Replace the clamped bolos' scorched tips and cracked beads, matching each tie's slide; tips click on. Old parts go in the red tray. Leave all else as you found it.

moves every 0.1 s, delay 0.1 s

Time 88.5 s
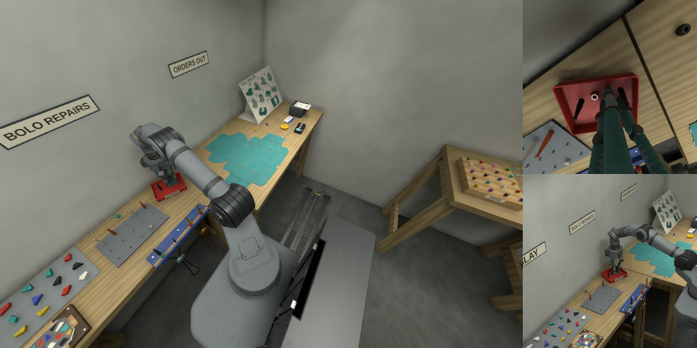C549 R383685395500600500535500594025e426591360

R496473495500500501503
R488465487
R478467477501500502500
R469478468501500502500
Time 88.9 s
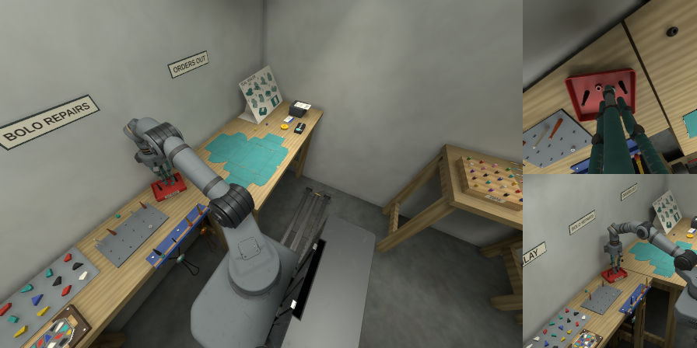C549 R380674393499600500535500594028e426585357

R464490462501500503500
R462498461502500503500
R463504461502500503500
R462507461501500504500
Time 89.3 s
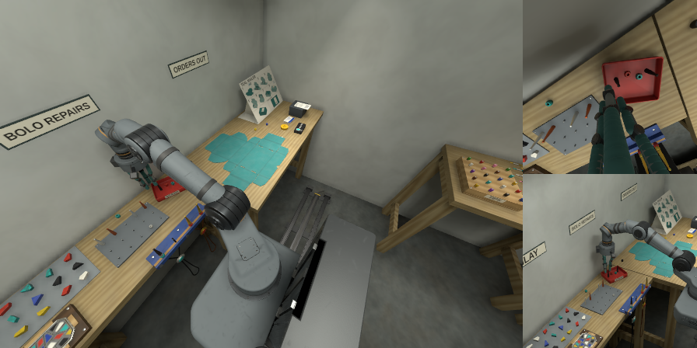C549 R365668378495600503535499594028e420581347

R462509462501500504500
R462509462501500504500
R462509462501500504500
R464510464501500503500e480518477
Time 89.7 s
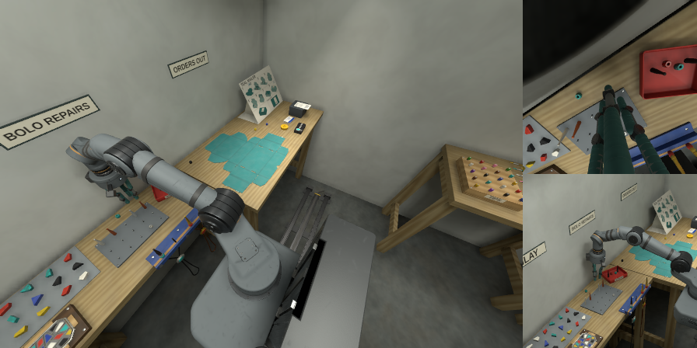C549 R349671361490599505535499594028e410584336

R470511471501500503500
R480513482501500503500
R490511493
R496505498
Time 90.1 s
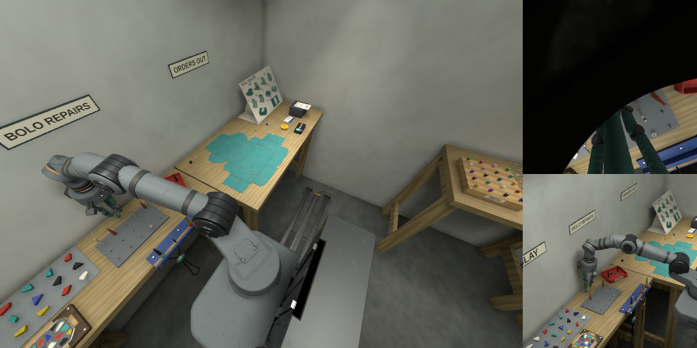C549 R336677348486599506535499594028e403591328

hold
R500500501500500501500
R501500501
hold
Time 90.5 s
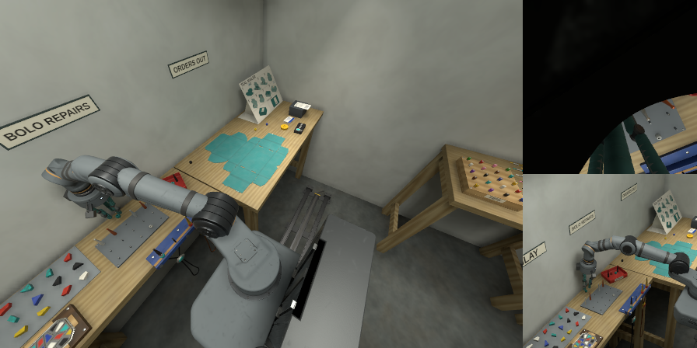C549 R335678348485599507535499594028e402592328

hold
hold
R499507500
R499515500
